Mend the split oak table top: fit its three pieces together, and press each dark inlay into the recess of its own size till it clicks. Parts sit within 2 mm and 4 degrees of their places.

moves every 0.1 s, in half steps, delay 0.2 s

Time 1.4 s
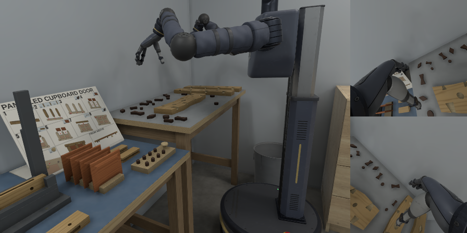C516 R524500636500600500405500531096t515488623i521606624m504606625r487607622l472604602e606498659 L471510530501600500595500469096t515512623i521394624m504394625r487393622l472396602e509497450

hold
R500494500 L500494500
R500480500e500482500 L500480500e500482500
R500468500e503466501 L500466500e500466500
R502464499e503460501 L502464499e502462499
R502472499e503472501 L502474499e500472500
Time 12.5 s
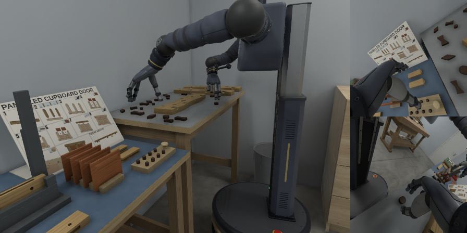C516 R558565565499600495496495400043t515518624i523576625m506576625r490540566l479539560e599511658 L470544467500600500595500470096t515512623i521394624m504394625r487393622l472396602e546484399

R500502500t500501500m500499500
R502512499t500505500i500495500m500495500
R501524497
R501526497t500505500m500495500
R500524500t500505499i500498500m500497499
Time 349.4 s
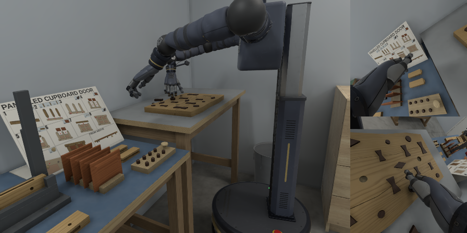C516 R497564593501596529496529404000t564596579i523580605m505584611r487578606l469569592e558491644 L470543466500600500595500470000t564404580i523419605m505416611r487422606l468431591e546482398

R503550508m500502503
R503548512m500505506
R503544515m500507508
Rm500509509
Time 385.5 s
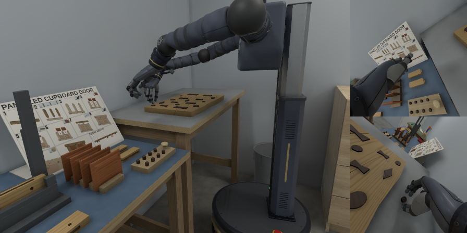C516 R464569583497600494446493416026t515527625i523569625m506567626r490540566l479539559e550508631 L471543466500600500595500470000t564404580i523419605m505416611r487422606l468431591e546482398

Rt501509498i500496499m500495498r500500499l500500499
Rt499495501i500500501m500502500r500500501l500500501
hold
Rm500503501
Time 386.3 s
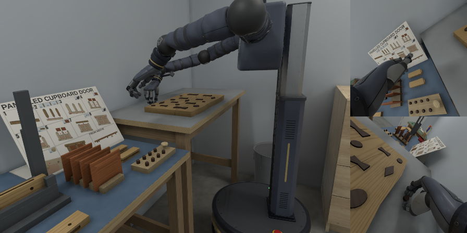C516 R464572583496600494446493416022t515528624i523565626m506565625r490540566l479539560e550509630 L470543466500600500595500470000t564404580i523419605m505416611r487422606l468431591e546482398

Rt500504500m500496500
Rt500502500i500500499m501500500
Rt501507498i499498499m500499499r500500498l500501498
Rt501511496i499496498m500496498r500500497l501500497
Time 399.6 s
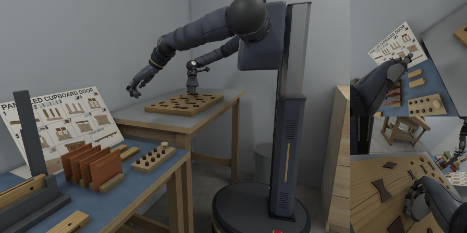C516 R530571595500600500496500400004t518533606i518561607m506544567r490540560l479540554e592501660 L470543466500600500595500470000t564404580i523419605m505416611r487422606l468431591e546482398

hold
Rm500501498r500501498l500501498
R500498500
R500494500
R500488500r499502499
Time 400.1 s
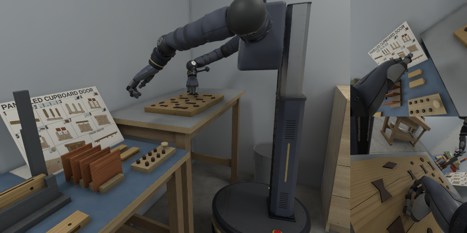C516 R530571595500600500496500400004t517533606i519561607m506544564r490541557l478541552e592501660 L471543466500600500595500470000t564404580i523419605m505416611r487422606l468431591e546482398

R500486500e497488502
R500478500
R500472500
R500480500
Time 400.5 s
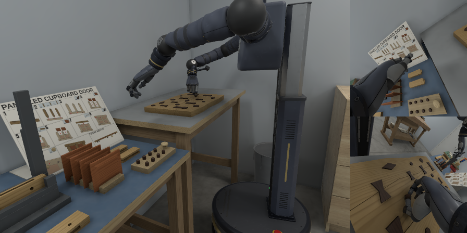C516 R530569595500600500496500400005t517533606i519561607m506545563r490543556l478542551e592500660 L471543466500600500595500470000t564404580i523419605m505416611r487422606l468431591e546482398

R500492500
hold
hold
R505492518502498506500
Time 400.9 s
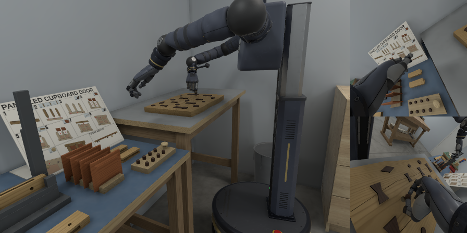C516 R530564595500600500496500400005t517533606i519561607m506545563r490543556l478542551e592498661 L471543466500600500595500470000t564404580i523419605m505416611r487422606l468431591e546482398

R511486538502500513500
R518490564500500522500
R525496586500500529500
R528500597502500532500
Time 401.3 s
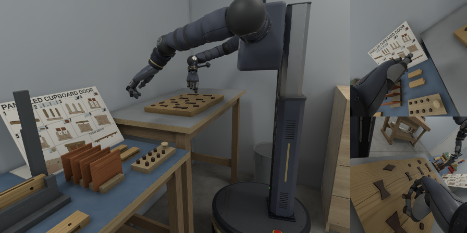C516 R531563599495600500496500400005t517533606i519561607m506545563r490543556l478542551e597496662 L470543466500600500595500470000t564404580i523419605m505416611r487422606l468431591e546482398

R526502598502500532500
R526506598501500531500
R525512596501500531500
R524530587503500529500
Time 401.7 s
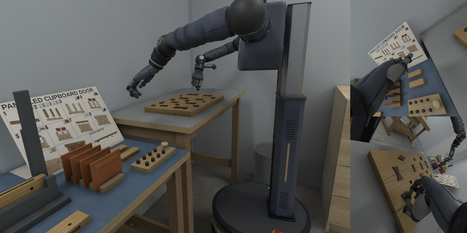C516 R536563620472596501496500400005t517533606i519561607m506545563r490543556l478542551e618490664 L471543466500600500595500470000t564404580i523419605m505416611r487422606l468431591e546482398

R519548573503500527500
R512552544501498516500
R504546517
R498530501t502506498
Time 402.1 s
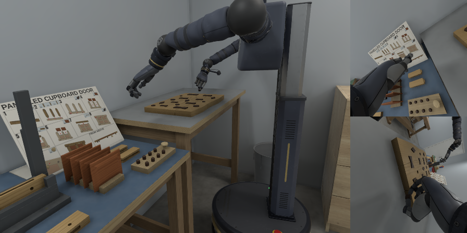C516 R540568639452588502495500400005t517533606i519561607m506545563r490543556l478542551e628485663 L471543466500600500595500470000t564404580i523419605m505416611r487422606l468431591e546482398

R499516498
hold
hold
hold
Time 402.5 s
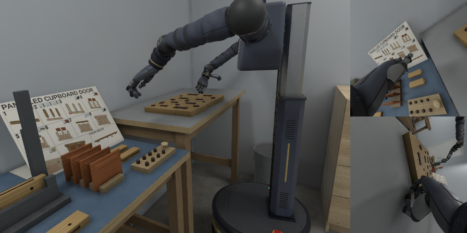C516 R540576641450587501496500400005t518533606i518561607m506545563r490543556l478542551e626488663 L470543466500600500595500470000t564404580i523419605m505416611r487422606l468431591e546482398

hold
Rt500504498i500495497
Rt500503499i500496498
Ri500497498r500500501
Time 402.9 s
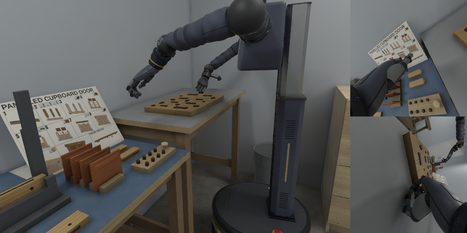C516 R540576641450587502496500400005t518533606i518561607m506545563r490543556l478542551e626488663 L470543466500600500595500470000t564404580i523419605m505416611r487422606l468431591e546482398

Rt501502499m500500501l500500501
Ri500498499m500500502r500499502l501499502
Rt500501500m500499503r500499502l501499503
Ri500499500l500500501
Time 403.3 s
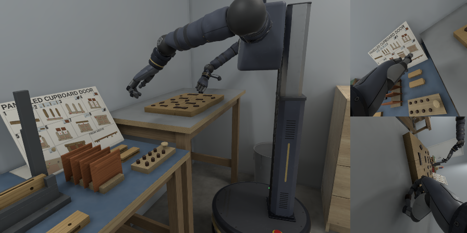C516 R540576641450587502496500400005t518533606i518561607m506545564r490543557l478541551e626488663 L471543466500600500595500470000t564404580i523419605m505416611r487422606l468431591e546482398

Rt500501500m500500499r500500499l500501499
Rt500500499i500501500m500501498
Rt500498500i500502500r500501499l500500499
Rt500496501i499503500r500501499
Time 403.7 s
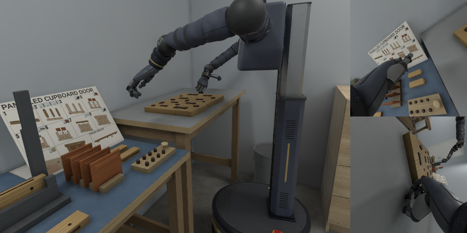C516 R540576641450587502496500400006t518532607i518562608m506544565r490542558l478541552e626488663 L471543466500600500595500470000t564404580i523419605m505416611r487422606l468431591e546482398

Rt500495500i499504499
Rt499493501i499506500m500499504r500498503l501498502
Rt499495500i499505500m500499507r500497504l501498503
Rm500499507r500499506l501499506
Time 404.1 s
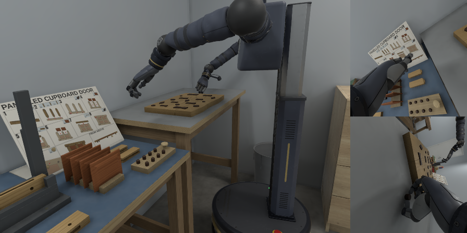C516 R540576641450587502496500400013t518527607i517566607m506545564r490543557l478541552e626488663 L471543466500600500595500470000t564404580i523419605m505416611r487422606l468431591e546482398

Ri500502500m500500505r500500505
Rm500500503r500500504l500500503
R500498500m500500502l500500502
R500496500r500500502
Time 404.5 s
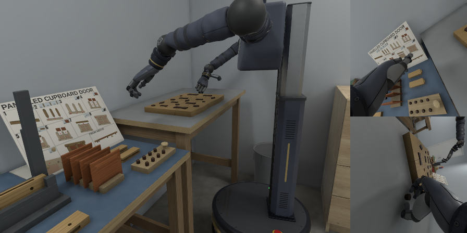C516 R540576641450587502496500400018t517523607i517570607m506543572r490541564l479539558e626488663 L471543466500600500595500470000t564404580i523419605m505416611r487422606l468431591e546482398

R500490500m500500501
R500480500501500497500
R497462499499500477500
R493448500498500456500
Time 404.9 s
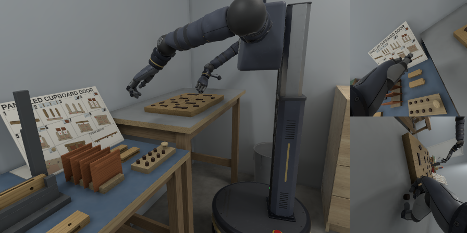C516 R540574641451587502496500400019t517523607i517571607m506543574r490540566l478539559e627487663 L470543466500600500595500470000t564404580i523419605m505416611r487422606l468431591e546482398

R491448501498500446500e448508508
R491454501499500448500e439510506
R494472502500500467500
R500492500
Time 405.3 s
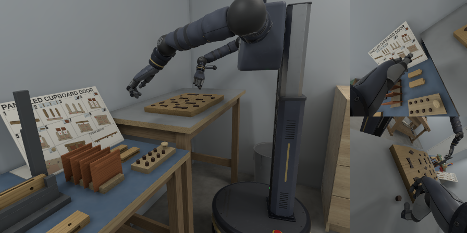C516 R540564641480598500497500400019t517523607i517571607m506543574r490540566l478539559e621488664 L471543466500600500595500470000t564404580i523419605m505416611r487422606l468431591e546483398

hold
hold
R497486499500500488500
R496476501500500478500
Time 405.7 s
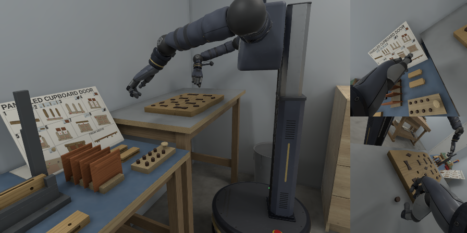C516 R540562641490599500496500400019t517523607i517571607m506543574r490540566l478539559e616489664 L471543466500600500595500470000t564404580i523419605m505416611r487422606l468431591e546482398

R496484501500500486500
hold
R500498500
hold
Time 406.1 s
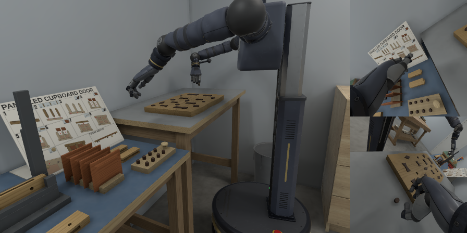C516 R540559641500600500496500400019t517523607i517571607m506543574r490540566l479539559e612489664 L470544466500600500595500470000t564404580i523419605m505416611r487422606l468431591e546482398

R500500500i500500501
Rt500498504i500503506m500500504
Rt501489513i500514515m499504522
Rt500476517i503526516m499527543
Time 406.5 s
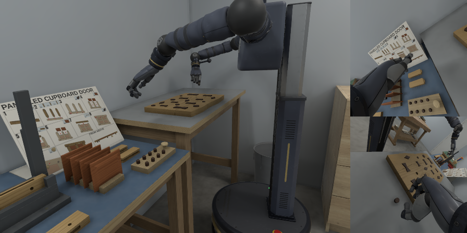C516 R540558641500600500496500400019t517523607i517571608m506543574r490540566l478539559e612489664 L471543466500600500595500470000t564404580i523419605m505416611r487422606l468431591e546482398

Rt499470511i505527509m500552544
Rt499478503i505515502m501555525
Rt498489499i504508499m501534506
Rt498495499m501516500
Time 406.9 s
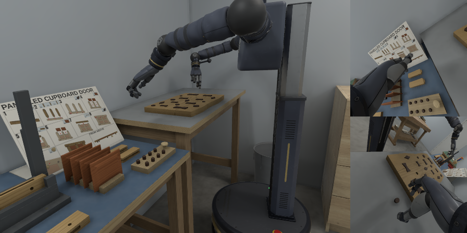C516 R540558641499600500496500400081t517495624i520601625m505581624r490540566l478539559e612489664 L471543466500600500595500470000t564404580i523419605m505416611r487422606l468431591e546482398

hold
Rm500503500
Rt500504501i500496500m500496499
Rt500511502i500488501m500488500
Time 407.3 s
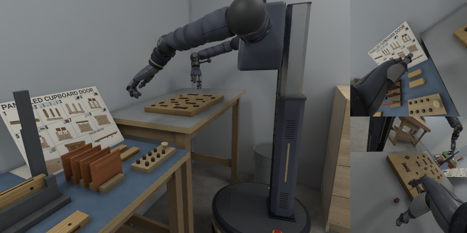C516 R540558641500600500496500400096t515488623i523604625m506606626r490540566l479539559e612489664 L471543466500600500595500470000t564404580i523419605m505416611r487422606l468431591e546482398

R502498499499500498500t500514501m500488500
R503498501497500499500t500512500i501493499m500488500
R504500502496500501500t500510500i501493499m500488500
R506500501496500501500t500511500i500491500m500488500
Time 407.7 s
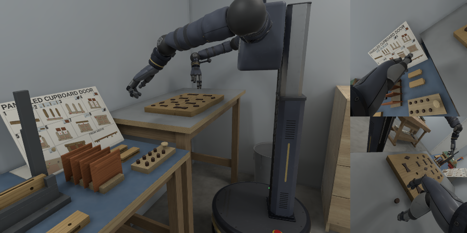C516 R540558641500600499496499400077t515500625i523592626m506594625r490540566l478539559e612489664 L471543466500600500595500470000t564404580i523419605m505416611r487422606l468431591e546482398

R506500501496500501500t500512500i500490500m500488500
R506504501496502501500t500510500i500489500m500488500
R506506501496502501500t500509500i500490500m500495500
R503508501497500499500t500502500i500495500m500496500
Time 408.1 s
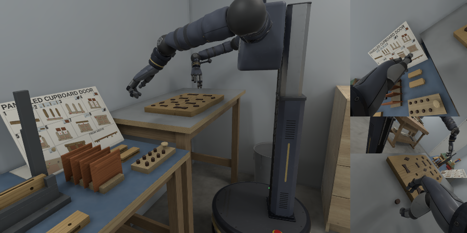C516 R541558641500600496496496400051t515514625i524581626m506579625r490540566l479539559e613489664 L471543466500600500595500470000t564404580i523419605m505416611r487422606l468431591e546482398

R503510501t500503500i500497500
R503510501t500501499i500497499m500497499r500500499
R501508502498500501500t500502499r500500498l500500499
R500508500t500501500i500499500m501500500r500500501l501500500
